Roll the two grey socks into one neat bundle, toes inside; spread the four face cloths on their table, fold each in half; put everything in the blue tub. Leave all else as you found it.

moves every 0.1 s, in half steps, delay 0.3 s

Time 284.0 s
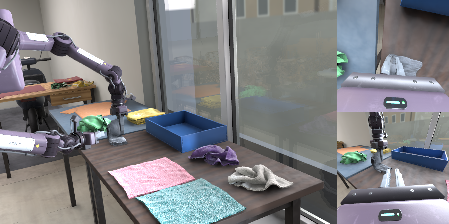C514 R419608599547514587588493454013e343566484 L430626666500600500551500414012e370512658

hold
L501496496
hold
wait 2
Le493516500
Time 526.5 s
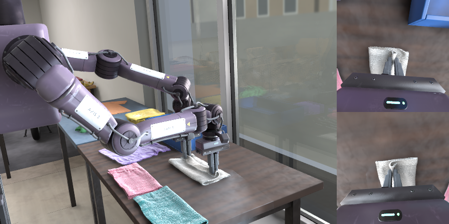C514 R530631530500600500411500455004e459572472 L509631571500600500590500544008e439530567

L491498499
hold
hold
hold
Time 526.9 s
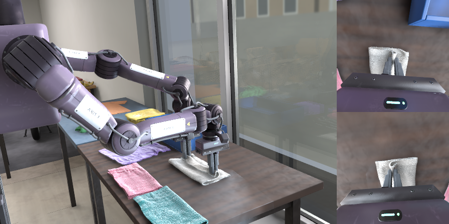C514 R530631530500600500411500455004e459572472 L508631571500600500590500544008e439530568

R500500500500500500510 L497498500500500500506
R503498502500500500524 L499498502500500500520
R506498502 L499498502
R506498502500500500530 L500498503500500500534
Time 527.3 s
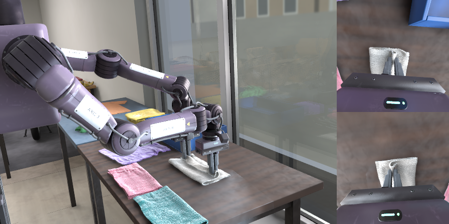C514 R530631530500600500411500455004e459572472 L508631571500600500590500544008e439530568

R505498504 L500498503
R505496504 L503494502
R509488504 L504488505e506510465
R511482505 L505480504e506502475
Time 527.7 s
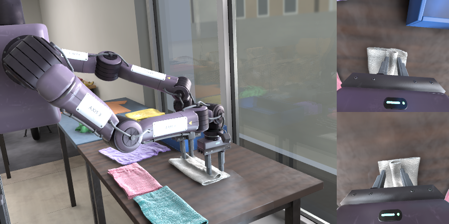C514 R532632531500600500410500455042e461570473 L510632572500600500590500544030e440532564

R511474505 L506472505e505492486
R508468503 L502468504
R500464500 L492464501
R492462497500500500497 L486462499
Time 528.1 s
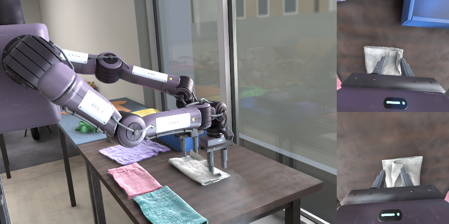C514 R534629532500600500410500455042e463567475 L513629573500600500590500544042e441533558

R487464493 L482462494
R483468493 L476466492500500500497
R479474492 L472474494
R475480497 L469480495
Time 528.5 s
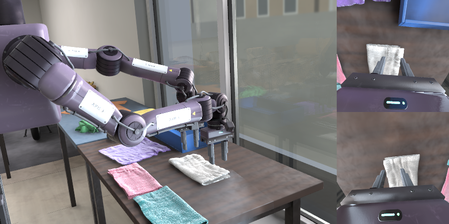C514 R535621532500600500410500455042e464567475 L513622573500600500590500544042e442527563

R468484499 L461484496
R463486500 L454486499500500500496
R456490503 L447488501
R455492504 L446492503
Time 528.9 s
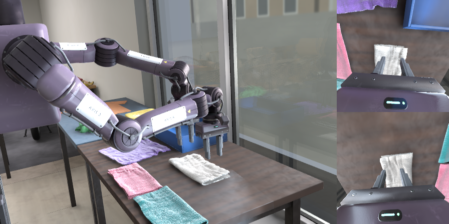C514 R530616531500600500410500455039e460570474 L508616572500600500590500544040e438520574

R472496502 L466496503
L488498499
hold
hold
